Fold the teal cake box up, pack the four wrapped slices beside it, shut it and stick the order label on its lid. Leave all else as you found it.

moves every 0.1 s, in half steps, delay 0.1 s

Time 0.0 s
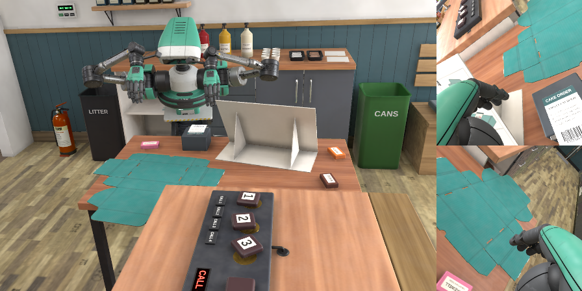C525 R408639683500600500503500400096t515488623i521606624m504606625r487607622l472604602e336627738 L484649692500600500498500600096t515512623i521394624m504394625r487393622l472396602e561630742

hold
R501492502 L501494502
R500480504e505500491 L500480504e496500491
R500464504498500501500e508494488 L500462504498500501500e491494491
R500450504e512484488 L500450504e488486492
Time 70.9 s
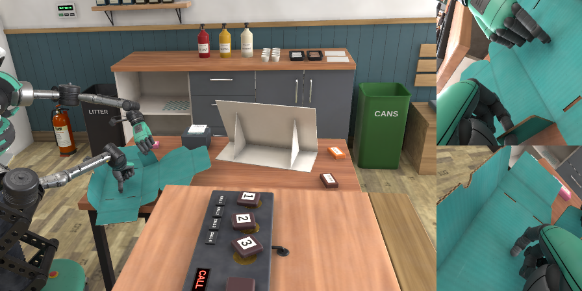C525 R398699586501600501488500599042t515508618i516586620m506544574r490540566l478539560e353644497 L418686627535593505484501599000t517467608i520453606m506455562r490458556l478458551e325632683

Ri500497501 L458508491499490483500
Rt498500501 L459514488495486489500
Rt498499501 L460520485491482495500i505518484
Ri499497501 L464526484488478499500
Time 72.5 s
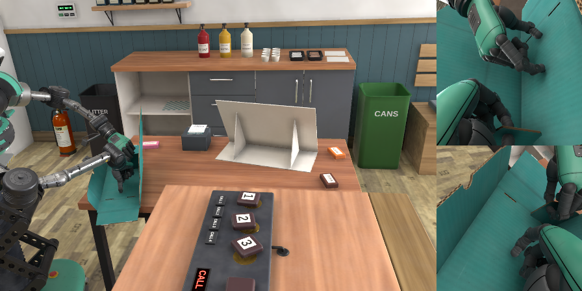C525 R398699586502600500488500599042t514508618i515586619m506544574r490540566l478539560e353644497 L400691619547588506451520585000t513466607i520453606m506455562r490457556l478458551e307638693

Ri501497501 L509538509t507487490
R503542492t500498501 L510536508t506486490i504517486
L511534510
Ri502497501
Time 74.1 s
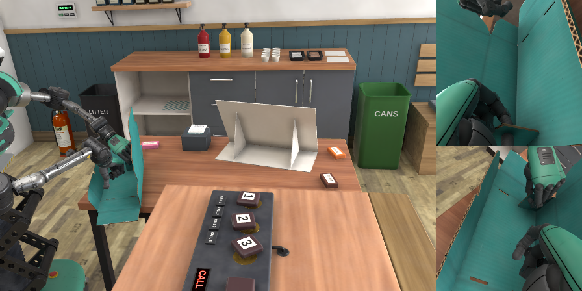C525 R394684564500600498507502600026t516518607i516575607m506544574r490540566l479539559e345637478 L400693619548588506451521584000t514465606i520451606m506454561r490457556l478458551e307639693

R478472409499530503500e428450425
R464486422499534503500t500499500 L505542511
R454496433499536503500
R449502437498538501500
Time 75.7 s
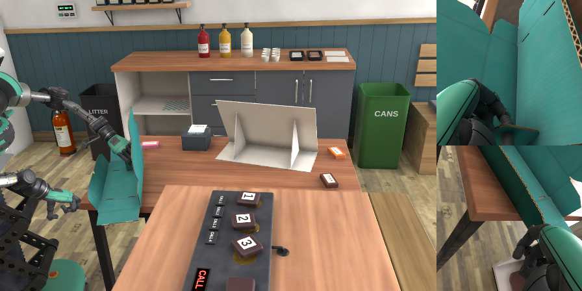C525 R360698537498600498577502564029t516516607i516577608m506544575r490540567l479539560e308613452 L400693619548588506451521585000t514465606i520451606m506454561r490457556l478458551e306639693

R562504524499512498500
R574500517500502500500
R578498512500490500500
R575498510501478502500
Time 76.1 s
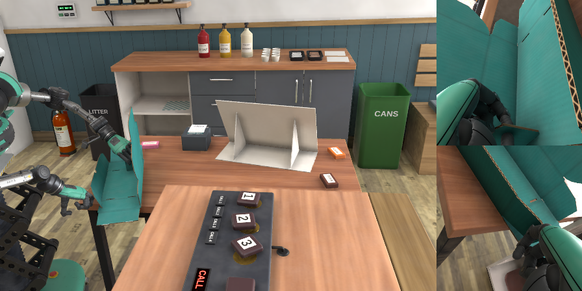C525 R371698542499600498580502560029t516516607i516577608m506544575r490540567l479539560e317623455 L400693619548588506451521585000t514465606i520451606m506454561r490457556l478458551e306639693

R569496510501468502500
R556494512500464500500e531504514
R543494513500462500500i500501499
R535494515501462502500
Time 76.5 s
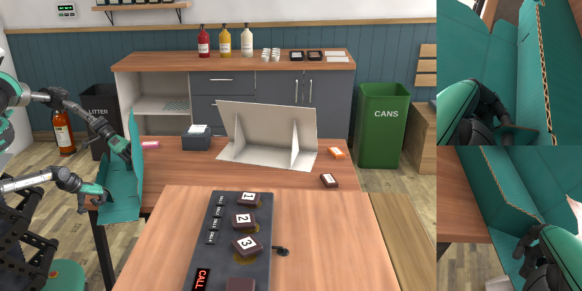C525 R383697544499600498564502577029t516516607i516577608m506544575r490540567l479539560e323626458 L400693619547588506451520584000t514465606i520451606m506454561r490457556l478458551e306639693

R530496517501462502500
R528496518501460502500
R526498519499460503500
R525496521501462502500i499501501
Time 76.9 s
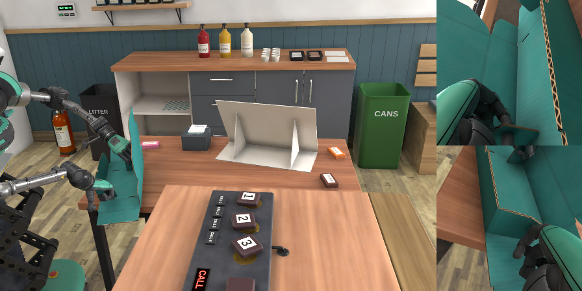C525 R389695547499600498539502592029t516516607i516577607m506544575r490540567l479539560e329628462 L400693619548588506451521585000t514465606i520451606m506454561r490457556l478458551e306639693

R520498524501462502500
R514500526500462500500
R512500530500464500500
R508500536499464503500
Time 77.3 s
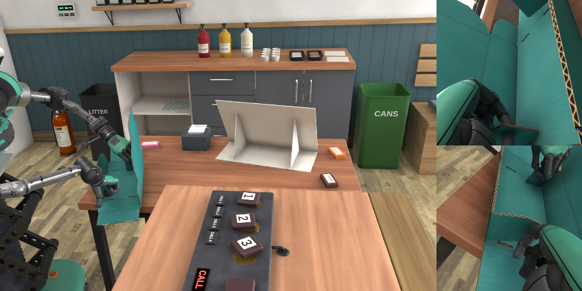C525 R391694552499600498513502599030t516516607i516578608m506544575r490540567l479539560e336631468 L400693619548588506451521584000t514465606i520451606m506454561r490457556l478458551e306639693

R499500540499464503500
R487502543498470501500
R480502538500478500500
R493500503501492502500i500500499
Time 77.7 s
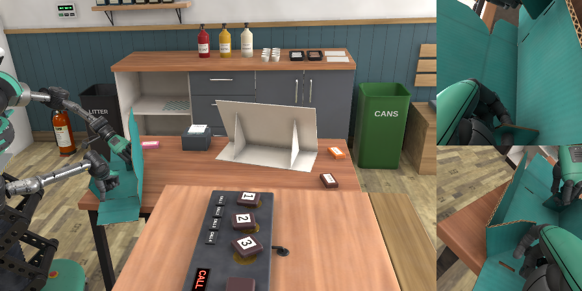C525 R389694560499600498489502599030t516516607i516578608m506544575r490540567l479539560e342634474 L400693619548588506451521585000t514465606i520451606m506454561r490457556l478458551e306639693

R512494464499506503500e486484478
R529488429498516501500i500499499e473476464
R536484415500520500500i500499500e466474460
R534486421500518500500e470478468
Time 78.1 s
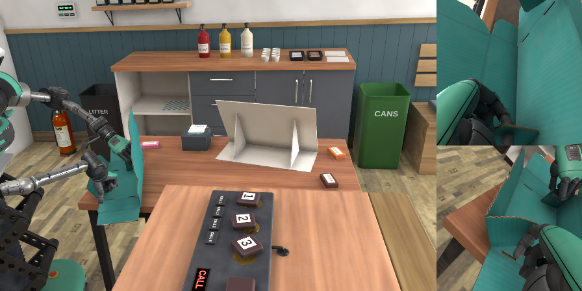C525 R391691551499600498494502600029t516516607i516578607m506544575r490540567l479539560e340632471 L400693619548588506451521585000t514465606i520451606m506454561r490457556l478458551e306639693

R529490438500514500500e477482478
R520496467
hold
R507504501
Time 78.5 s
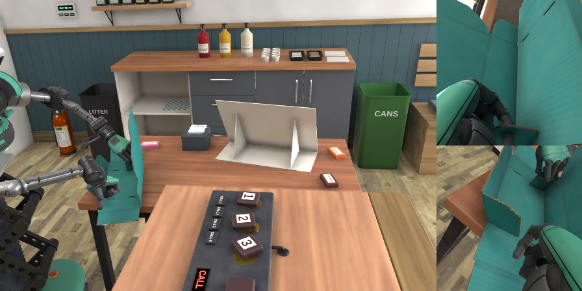C525 R395689539499600498502502600029t516516607i516577607m506544575r490540567l479539560e335628465 L400693619548588506451521584000t514465606i520451606m506454561r490457556l478458551e306639693

R505504502
R509504500
R524506489505494502500
R540508477514484502500
R552516470521478502500
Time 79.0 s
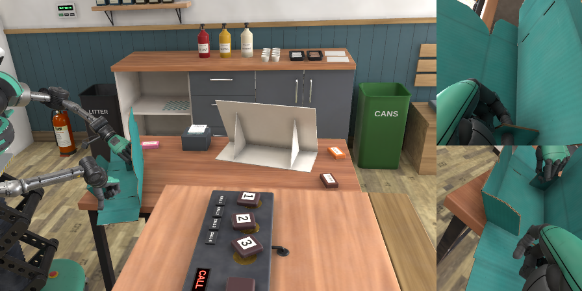C525 R397689538499600500500500600029t516516607i516577607m506544575r490540567l479539560e335628466 L400693619548588506451521585000t514465606i520451606m506454561r490457556l478458551e306639693

R556524468522478501500
R544538476518484501500
R526548486516492501500
R513552494512496501500
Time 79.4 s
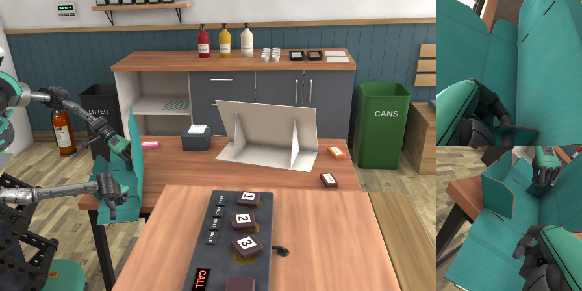C525 R406694533497599514486485598029t516516607i516577607m506544575r490540567l479539560e340634472 L400693619548588506451521585000t514465606i520451606m506454561r490457556l478458551e306639693

R508548498510500502500
R505532502
hold
hold
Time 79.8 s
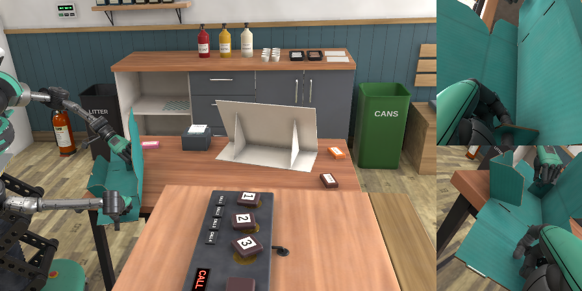C525 R407702532496597522485478596029t516516607i516577607m506544575r490540567l479539560e341639475 L400693619548588506451521585000t514465606i520451606m506454561r490457556l478458551e306639693

hold
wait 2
R508504503
R512506503
R511506504
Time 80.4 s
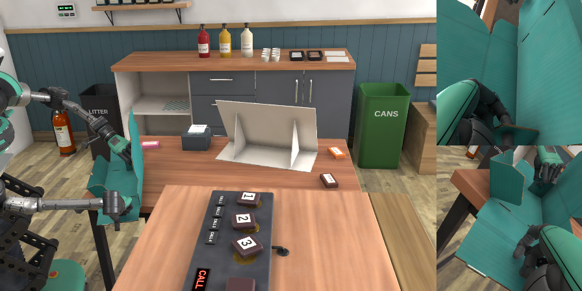C525 R407702532496598522485478596029t516516607i516577607m506544575r490540567l479539560e341639475 L400693619548588506451521585000t514465606i520451606m506454561r490457556l478458551e306639693

hold
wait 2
R506504504
R506504508
R506504513
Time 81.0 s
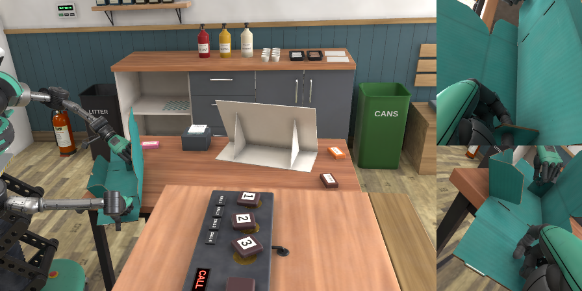C525 R408703532496598522485478596029t516516607i516577607m506544575r490540567l479539560e342639476 L400693619548588506451521585000t514465606i520451606m506454561r490457556l478458551e306639693

R504504514
R504504514
R504504514
R502504514
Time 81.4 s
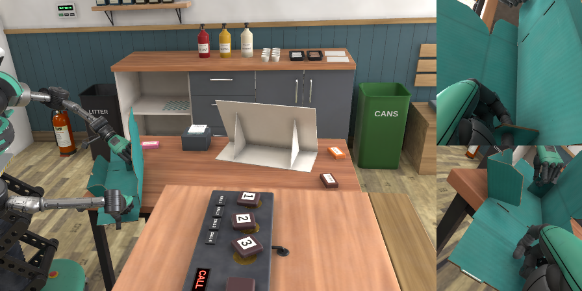C525 R407703534496598521485478596029t516516607i516577607m506544575r490540567l479539560e342639476 L400693619548588506451521585000t514465606i520451606m506454561r490457556l478458551e306639693

R501504517
R507504501t500502499
Rt500503499
R505502502t500503499
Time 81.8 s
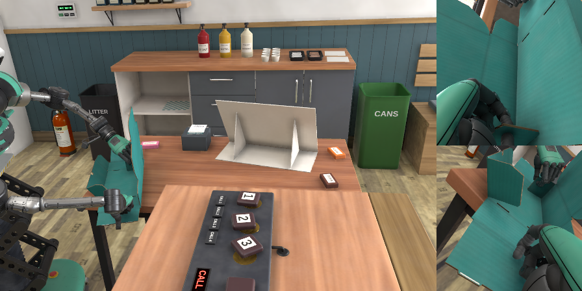C525 R407703535496598522485478596031t516515607i516577607m506544575r490540567l479539560e342640477 L400693619548588507451520585000t514465606i520451606m506454561r490457556l478458551e306639693

hold
hold
hold
R500502509500498500500
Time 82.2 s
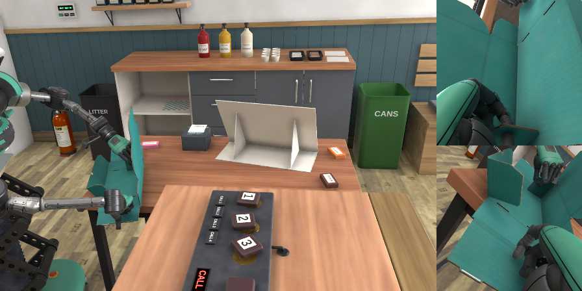C525 R407703534496598522485478596029t516516607i516577607m506544575r490540567l479539560e342640477 L400693619547588507451520585000t514465606i520451606m506454561r490457556l478458551e306639693

R495500513499498498500t499502499
R497498512497498499500
R500500513496498500500t499502499
R502498514491500500500 L503542507
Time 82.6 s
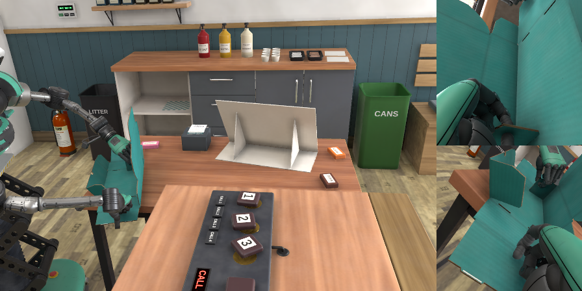C525 R406702535497598520484480597029t516516607i516577607m506544575r490540567l479539560e341639475 L400693619547588507451520585000t514465606i520451606m506454561r490457556l478458551e306639693

R504496514488500499500
R504492514487500500500
R502492514484500499500t500503499
R503488516479500498500
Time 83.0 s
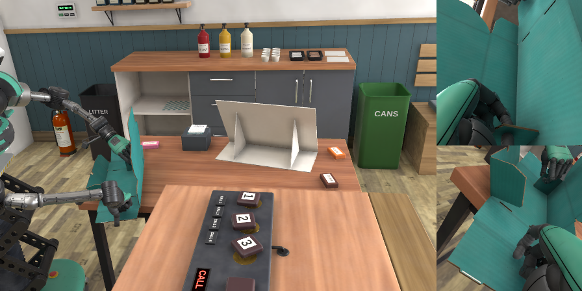C525 R406701535499599512484488598030t516515607i516577607m506544575r490540567l479539560e341637475 L400693619547588507451520585000t514465606i520451606m506454561r490457556l478458551e306639693

R502484519478498499500
R503484521478498499500
R501486522477500497500t500504498
R501486522477500497500
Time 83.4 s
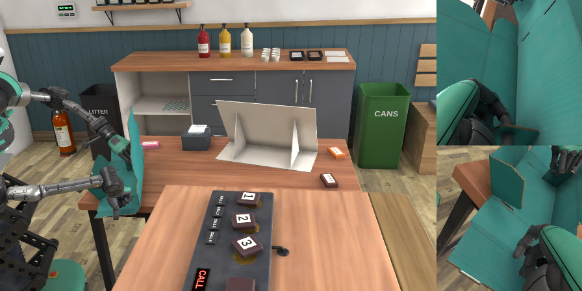C525 R406697536501600496484504599030t516515607i516577607m506544575r490540567l479539560e343634475 L400693619547588507451520585000t514465606i520451606m506454561r490457556l478458551e306639693

R500486524477500497500t499504498
R501488526475500498500
R499492527475500498500
R502492528477500497500
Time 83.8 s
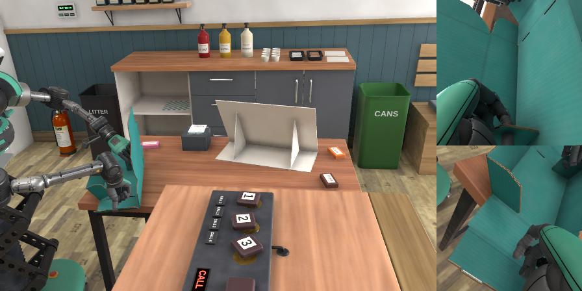C525 R406693538504598479485522596029t516517607i516577607m506544575r490540567l479539560e345631476 L400693619547588507451520585000t514465606i520451606m506454561r490457556l478458551e307639693

R500494529477498497500t500503499
R500496529476498500500e525486526
R500498529476500500500
R500502529475500498500
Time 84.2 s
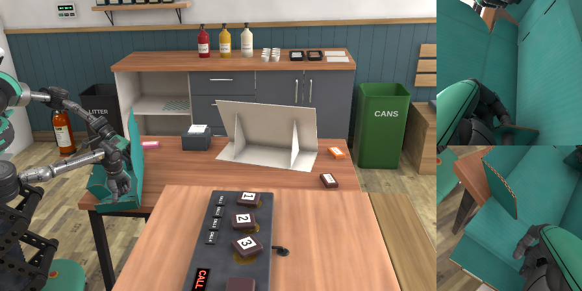C525 R405690542506593463485538591028t516517606i516577607m506544575r490540567l479539560e350629481 L400693619547588507451520585000t514465606i520451606m506454561r490457556l478458551e307639693

R499504527477500497500
R500506520487500500500
hold
Rt501501500
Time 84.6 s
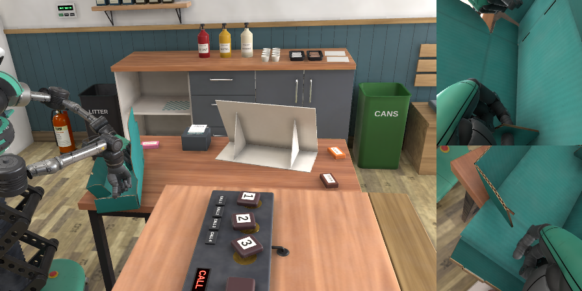C525 R405689545508587452486549586028t515518606i516577607m506544575r490540567l479539560e354628486 L400693619547588506451520585000t514465606i520451606m506454561r490457556l478458551e307639693

R503510503
R503506503t501498502i499502502
R504486494498504501500t501492510i499508510
R506464484497510499500t500486517i499513518
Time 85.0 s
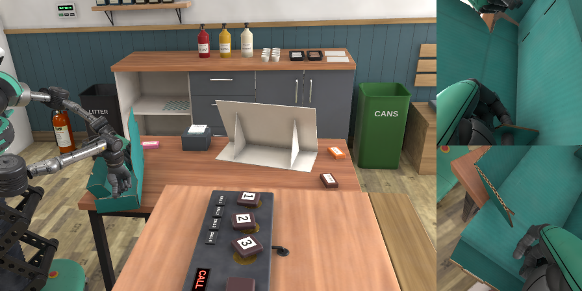C525 R404689545508587451486549586030t515516608i516578608m506544575r490540567l479539560e354628486 L400693619547588506451520585000t514465606i520451606m506454561r490457556l478458551e307639693

R509458481505520497500t497483515i500513515
R507470481512528497500t500482508i501516507
R506480484516532497500t503484501i501512501
R506486489518534496500t501491499i500511498
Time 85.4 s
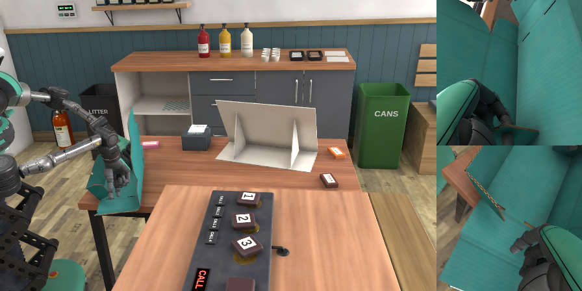C525 R405681541503589455502545589060t515496625i515598625m506544575r490540567l479539560e351625481 L400693619548588507451520585000t514465606i520451606m506454561r490457556l478458551e307639693

R507486490518534496500t500494499
R507488490518534496500t498498499
R505488491516534497500
R504488494516534497500
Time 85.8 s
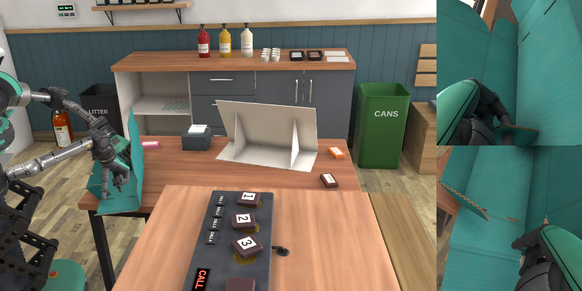C525 R404677539496595468526532591070t515488623i515602625m506544575r490540567l479539560e345625474 L400693619547588506451520585000t514465606i520451606m506454561r490457556l478458551e307639693

R505488496518534496500
R506490495518534496500
R505494497516534497500
R504502500514534496500e475490479
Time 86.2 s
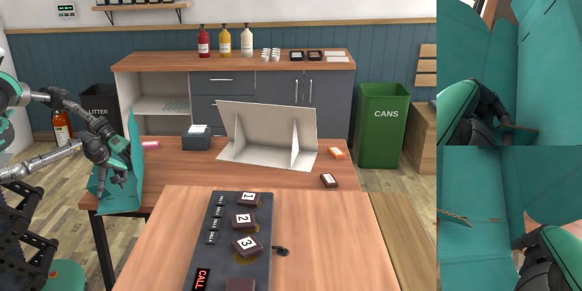C525 R404674538492598482549519585070t515488623i515602625m506544575r490540567l479539560e339624468 L400693619547588506451520585000t514465606i520451606m506454561r490457556l478458551e307639693

R504512500511536495500
R505520502508536494500
R503528503506536495500
R504530505506538493500
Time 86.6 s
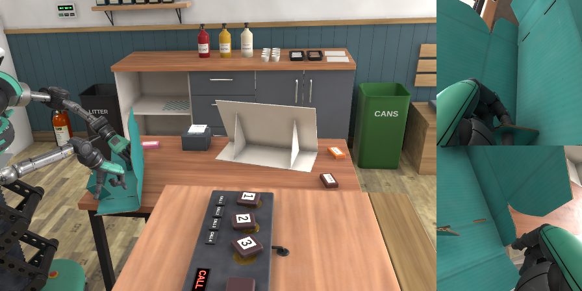C525 R404676539493599492571510570070t515488623i515602625m506544575r490540567l479539560e334622464 L400693619547588506451520585000t514465606i520451606m506454561r490457556l478458551e307639693

R505534506504538494500
R506534508504538494500
R509532509504538494500
R514530511504538494500
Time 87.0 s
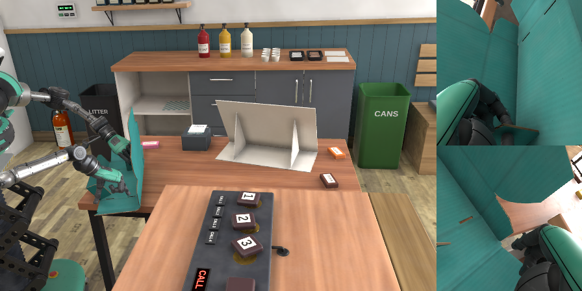C525 R404682540497600497588504548070t515488623i515602625m506544575r490540567l479539560e332624463 L400693619547588506451520585000t514465606i520451606m506454561r490457556l478458551e307639693

R532528516505538496500
R546526523503536497500
R553520533501528497500
R544514544500520500500
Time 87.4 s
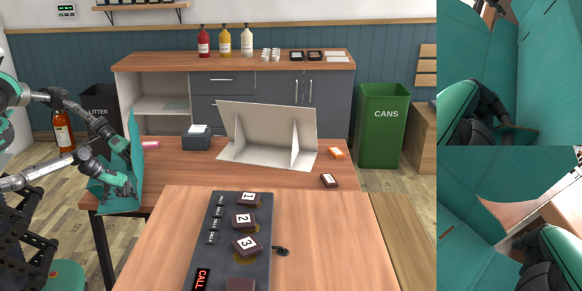C525 R410687544500600500597500523070t515488623i515602625m506544575r490540567l479539560e336629467 L400693619547588507451520585000t514465606i520451606m506454561r490457556l478458551e307639693

R519508551498508501500e536512536
R495504551498494501500
R473502528500478500500
R464502503500466500500
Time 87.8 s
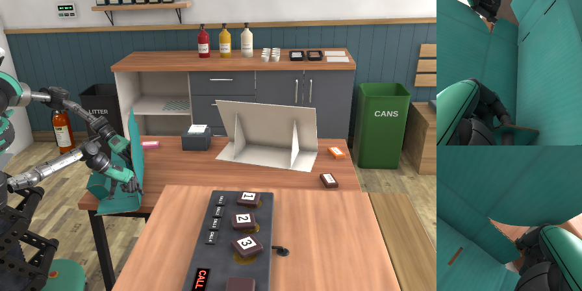C525 R411688554500600500598500522070t515488623i515603625m506544575r490540567l479539560e344632475 L400693619547588506451520585000t514465606i520451606m506454561r490457556l478458551e307639693

R465504490500462500500i500504499
R469506490501460502500
R478504495501460502500i501503499
R484504499501462502500
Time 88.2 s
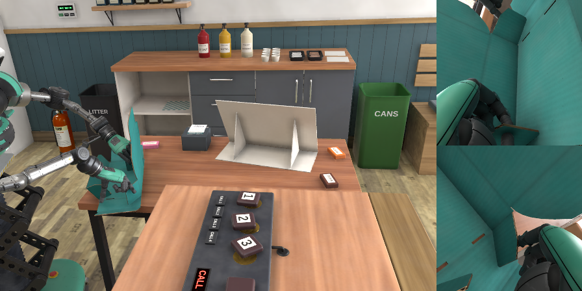C525 R403688552500600500588500548073t515488623i515608623m506544575r490540567l479539560e338630469 L400693619547588506451520585000t514465606i520451606m506454561r490457556l478458551e307639693

R487504501500462500500
R490504502500464500500i501498501
R496502502499478503500
R503502501499492503500i501497501
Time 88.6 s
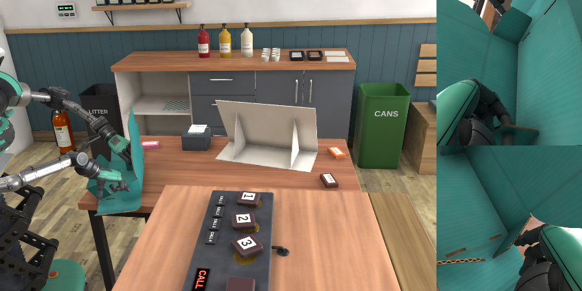C525 R399688551501600500573499569073t515488623i515608623m506544575r490540567l479539560e335628466 L400693619547588506451520585000t514465606i520451606m506454561r490457556l478458551e307639693

Ri501496501
Ri501497501
Ri501498501
R503504507500494500500 L503536507
R503504512500484500500 L503524507
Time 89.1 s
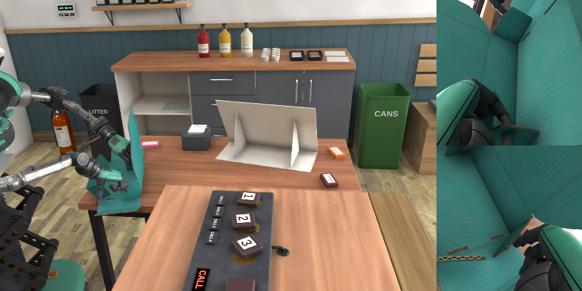C525 R399688551500600500572500570072t515488623i515606623m506544575r490540567l479539560e335627466 L400693619547588507451520585000t514465606i520451606m506454561r490457556l478458551e307639693

R503504516500478500500i502498501 L503514507
R502504519501478502500 L503504507
R502502523499480503500 L503500505
R504500522498482501500i502500500 L501500502
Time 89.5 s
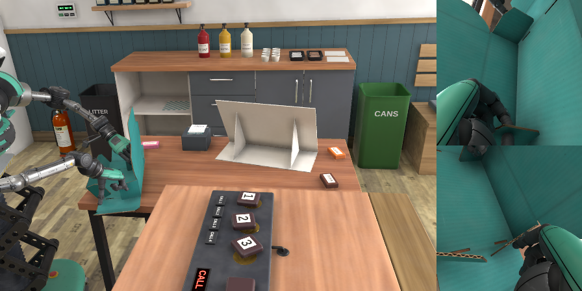C525 R399689554500600501563500578071t515488623i515604624m506544575r490540567l479539560e336628467 L401693620546589507450519585000t514465606i520452607m506455562r490457556l478458551e307639693

R506500522499484498500i502501499e517498514
R506500522500486500500
R505500515500490500500i501503499 L500504500
R502500508
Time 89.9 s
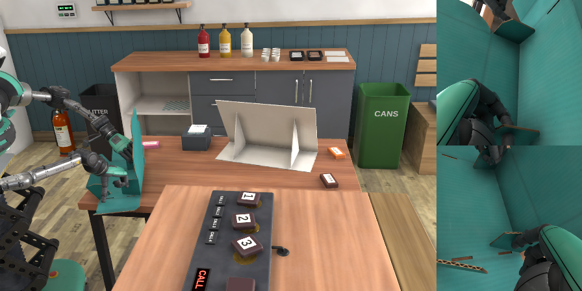C525 R400689559500600500553500585070t515488623i517603624m506544575r490540567l479539560e340628470 L401692620546589507450519584000t514465607i520452607m506455562r490457556l478458551e307638693

Ri500501500
Ri499498500
Ri499497501
Ri499496501
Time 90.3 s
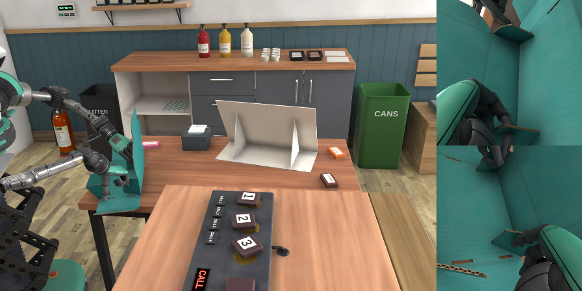C525 R401688560500600500551500586070t515488623i516603624m506544575r490540567l479539560e341629471 L401692620546589507450520584000t514465607i520452607m506455562r490457556l478458551e307638693

Ri499497501
R497502497i500497501
Ri500498500
R497500499i500498500
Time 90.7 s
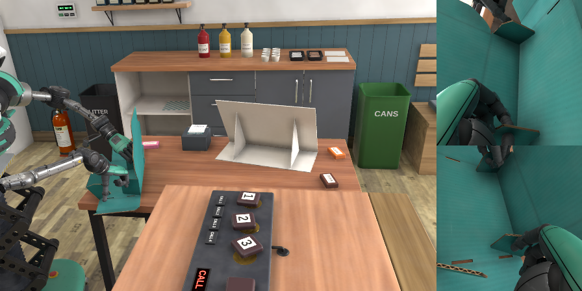C525 R400688559500600500551500586068t515488623i515598625m506544575r490540567l479539560e340628470 L401692620546589507450520584000t514465607i520452607m506455562r490457556l478458551e307638693

hold
hold
Ri501500501
L498516501
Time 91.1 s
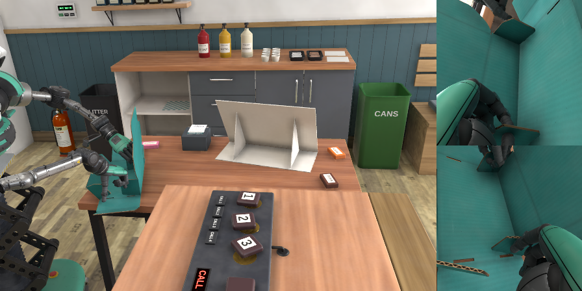C525 R400688559500600500551500586066t515489623i515596626m506544575r490540567l479539560e340628470 L401692620546589507450520584000t514465607i520452607m506455562r490457556l478458551e307638693

Ri501499501 L499530503
L498538505
Ri500506498 L498546505
Ri499509497
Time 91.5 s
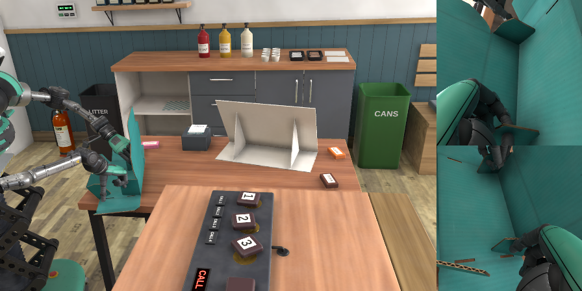C525 R399688559500600500551500586066t515488623i516595627m506544575r490540567l479539560e340628470 L401693620548588506451521584000t514465606i520451606m506454562r490457556l478458551e306639693

Ri499510497 L498546505
Ri499511497
Ri500511497
Ri500512496 L498546505
